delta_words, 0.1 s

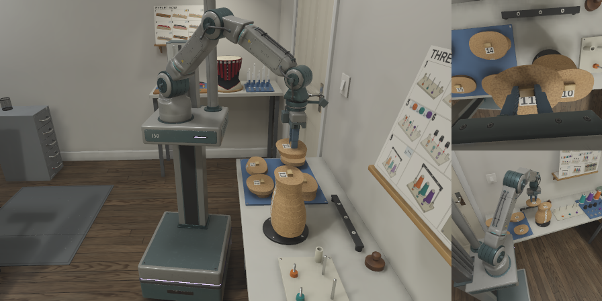R 224 458 1041, 0 100 1, 1 1 -100, 27. Base. Camera 740, -1 42 91, 100 2 0

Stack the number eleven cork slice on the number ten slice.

R left 13 down 3 near 52 tipaway 0 close 8 B500500500
